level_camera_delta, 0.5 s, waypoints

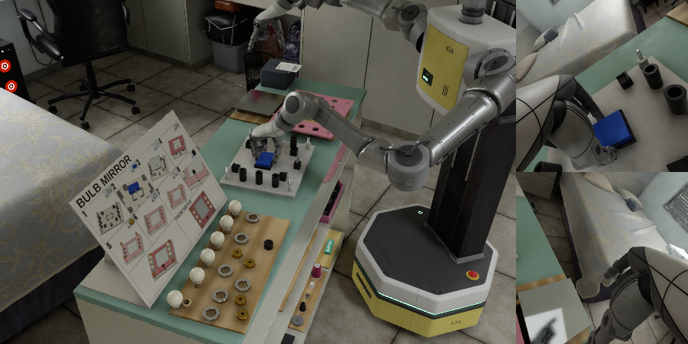R 26 691 1706, 0 100 0, -98 0 -19, 72, tips 9 -9 133, 16 111 135, 6 47 80, -11 44 71. L 15 892 1311, 0 100 0, 97 0 -24, 27, tips 13 -18 134, 16 -74 136, 7 -48 68, -11 -46 60. Base. Camera 1740, 0 59 81, 100 1 0

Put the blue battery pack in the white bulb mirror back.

R507554519488525499472t503519501i500478501m500500501r500500500 L500501500500501500503t500502499i500497500m500500500r500501501 B500500500
